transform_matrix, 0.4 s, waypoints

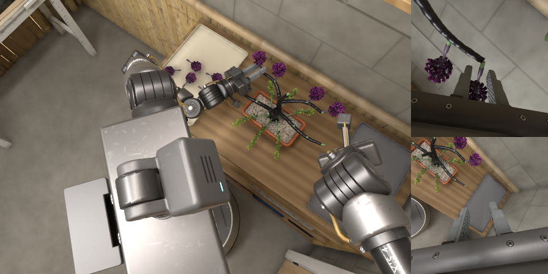R 479 8 1293, 47 28 -84, 88 -6 48, 36. L 440 408 1025, 97 26 5, -21 88 -42, 27. Base. Camera 136 -67 1983, 4 28 -96, 96 -27 -4
right matrix: -0.083 0.877 0.473 0.479 0.959 -0.059 0.278 0.008 0.272 0.477 -0.836 1.293; gripper: 0.036
left matrix: 0.154 -0.212 0.965 0.440 -0.395 0.882 0.257 0.408 -0.906 -0.421 0.052 1.025; gripper: 0.027
base: 0.000 0.000 0.000

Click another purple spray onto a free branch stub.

left matrix: 0.070 -0.195 0.978 0.389 -0.349 0.914 0.207 0.410 -0.935 -0.355 -0.004 1.019
